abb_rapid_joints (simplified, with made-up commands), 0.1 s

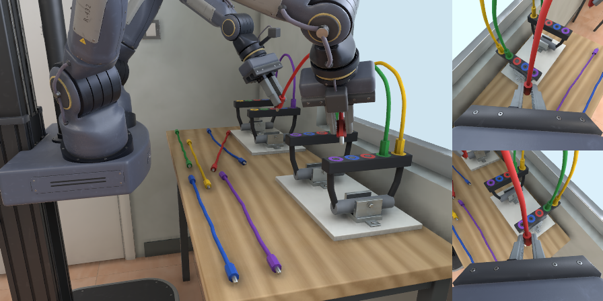R joints 51 28 23 79 8 59 -99, 517 -431 229, 39 42 -82, 84 -53 12, 15. L joints -30 42 7 93 -29 25 -5, 517 -118 229, 39 -41 -82, -83 -54 -13, 15. Torso joints 506. Base. Camera 185 -989 376, 20 93 -30, 98 -22 -1
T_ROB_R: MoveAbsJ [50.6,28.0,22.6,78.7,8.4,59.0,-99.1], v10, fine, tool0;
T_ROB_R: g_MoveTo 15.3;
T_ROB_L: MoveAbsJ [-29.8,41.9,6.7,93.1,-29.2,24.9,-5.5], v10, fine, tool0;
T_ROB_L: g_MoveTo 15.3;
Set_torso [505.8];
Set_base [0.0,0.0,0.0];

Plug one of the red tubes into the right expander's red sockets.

T_ROB_R: MoveAbsJ [52.4,32.0,25.7,77.3,15.7,56.8,-99.4], v200, fine, tool0;
T_ROB_R: g_MoveTo 0.3;
T_ROB_L: MoveAbsJ [-29.6,44.7,4.3,92.6,-29.2,13.1,-1.6], v200, fine, tool0;
T_ROB_L: g_MoveTo 0.2;
